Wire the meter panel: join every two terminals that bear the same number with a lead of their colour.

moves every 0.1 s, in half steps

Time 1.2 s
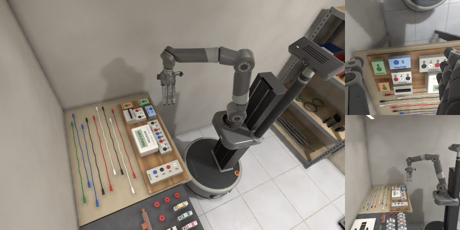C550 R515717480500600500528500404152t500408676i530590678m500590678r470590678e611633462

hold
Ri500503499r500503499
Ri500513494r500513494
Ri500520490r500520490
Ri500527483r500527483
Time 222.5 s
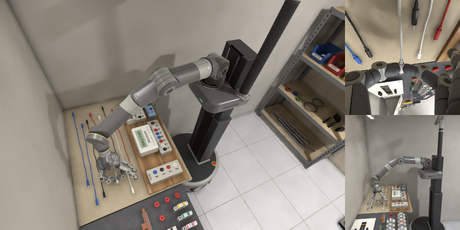C550 R458752344530587461592484536004t500483658i530596676m500511661r470596676e508632406

R538440435
R537436439
R537434441
R537432445
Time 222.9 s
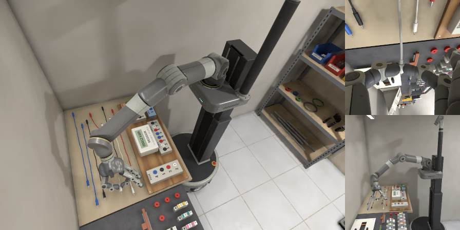C550 R468736328530587461592484536004t500483658i530595676m500511661r470595676e516623400

R536432447
R531436454
R526446461
R518458472
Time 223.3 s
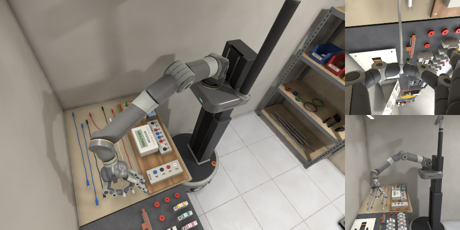C550 R474723318530587461592484536004t500483658i530595676m500511661r470595676e523617397

R513470482
R507486493
R502496498
R500500500
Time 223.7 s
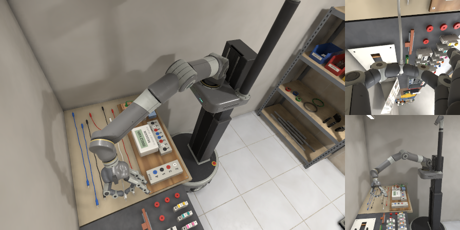C550 R476720317530587461592484536004t500483658i530595676m500511661r470595676e525615397

hold
hold
hold
R489506508494506499500
R477516519486512498500
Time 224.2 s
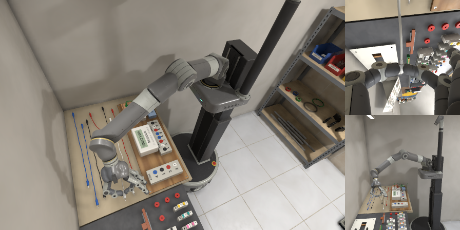C550 R474722317529586458593485533004t500483658i530595676m500511661r470595676e524614398

R466536527484518498500t500510494i500499500m500485491
R459558528486522498500
R459580528496522499500t500512493m500482489
R462592525506520501500t500513492m500480487
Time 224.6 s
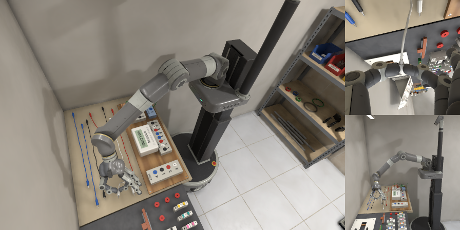C550 R465736323523583449597485519004t500483658i530594676m500511661r470595676e517618401

R467598519516516504500t500515491m500477485
R476600515519512505500t500516489m500475482
R487592508516508504500t500518488m500473480
R491580505512506504500
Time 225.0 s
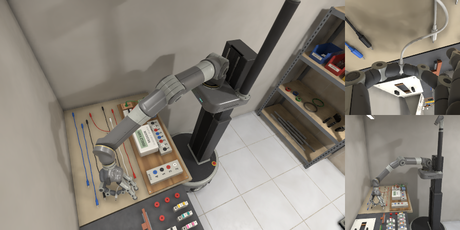C550 R460757326517589458598486510004t500483659i530594676m500510661r470595676e516634397

R495560503
R500542502
R498522500t500517488m500475482r500499500
R500506500t500514491i500497501m500480487r500496501
